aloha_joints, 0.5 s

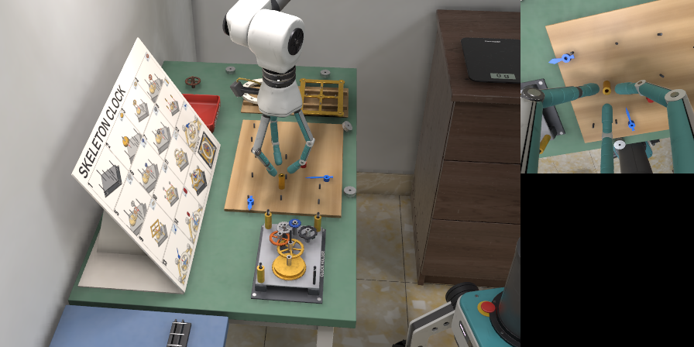R joints 101 34 -106 83 -82 79 13, 585 -118 63, -2 0 -100, -83 -56 1, 25, tips 0 -19 199, 16 10 200, -16 9 199. Torso joints 303. Base. Camera 770 931 946, -10 -76 -65, -99 15 -2
[1.769, 0.602, -1.858, 1.457, -1.436, 1.382, 0.234, 0.14, 0.000, -0.019, 0.199, 0.016, 0.010, 0.200, -0.016, 0.009, 0.199, 0.303, 0.000, 0.000, 0.000]

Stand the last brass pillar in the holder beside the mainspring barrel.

[1.763, 0.604, -1.860, 1.469, -1.450, 1.367, 0.245, 0.14, 0.000, -0.019, 0.199, 0.016, 0.010, 0.200, -0.017, 0.010, 0.199, 0.303, 0.000, 0.000, 0.000]
